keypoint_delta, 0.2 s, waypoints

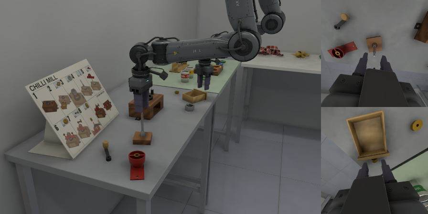R 238 520 1550, 0 100 0, -64 0 77, 40. L -71 433 1045, 0 100 0, 42 0 91, 40. Base. Camera 581, 0 38 92, 100 0 0

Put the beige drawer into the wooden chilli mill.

R499520500500500500500500500 L500500500500500500500500499 B500500500
